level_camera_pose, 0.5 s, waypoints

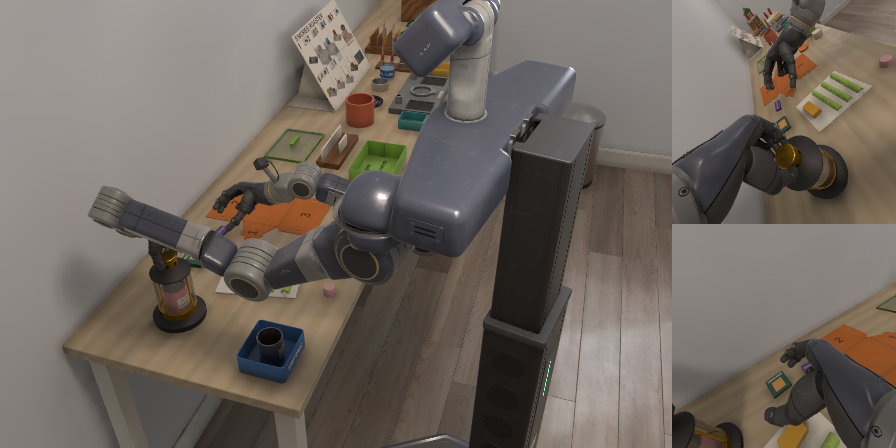R -303 929 1331, -72 61 -33, -41 0 91, 73, tips 14 3 124, 24 90 126, 6 91 126, -10 40 66, -21 39 60. L -408 912 1151, -1 100 -1, -28 -1 -96, 31, tips 17 -26 124, 21 -73 125, 3 -69 125, -12 -67 122, -28 -69 109. Base. Camera 1882, -2 59 81, 100 4 0
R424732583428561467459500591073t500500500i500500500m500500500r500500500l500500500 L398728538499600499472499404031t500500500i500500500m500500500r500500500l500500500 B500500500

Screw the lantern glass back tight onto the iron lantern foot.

Ri500501500m500501500l501500499 L399728538500600500442500418015t502461483i500524493m501511496
